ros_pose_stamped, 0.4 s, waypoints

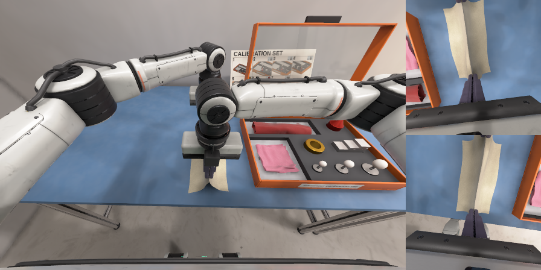R 340 -19 85, 0 0 -100, -1 -100 0, 2. L 546 -22 85, 0 0 -100, 1 100 0, 2. Base. Head 0 48. Camera 148 0 472, 67 0 -74, 0 -100 0
right_pose: {position: {x: 0.3396, y: -0.0193, z: 0.0846}, orientation: {x: -1.000, y: 0.007, z: -0.002, w: 0.001}}
right_gripper: {position: 0.0018}
left_pose: {position: {x: 0.5461, y: -0.0223, z: 0.0848}, orientation: {x: -0.006, y: -1.000, z: 0.000, w: 0.001}}
left_gripper: {position: 0.0020}
base: {forward: 0.0000, left: 0.0000, turn_left: 0.000}
head: {pan: -0.001, tilt: 0.836}

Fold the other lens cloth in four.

right_pose: {position: {x: 0.3371, y: -0.0389, z: 0.1238}, orientation: {x: -1.000, y: 0.007, z: -0.001, w: 0.001}}
right_gripper: {position: 0.0000}
left_pose: {position: {x: 0.5438, y: -0.0434, z: 0.1233}, orientation: {x: -0.006, y: -1.000, z: 0.000, w: 0.002}}
left_gripper: {position: 0.0037}
base: {forward: -0.0001, left: 0.0000, turn_left: 0.000}
